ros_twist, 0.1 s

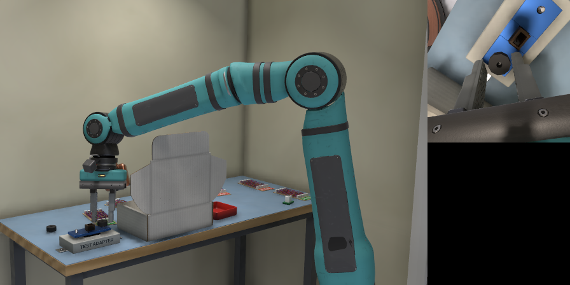R 679 -30 63, -4 17 -98, 97 24 0, 30. Camera 77 1273 498, 23 -96 -17, -97 -24 2

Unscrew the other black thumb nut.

twist: {linear: {x: -0.002, y: -0.003, z: 0.004}, angular: {x: 0.01, y: -0.01, z: 0.03}}
gripper: {position: 0.000}
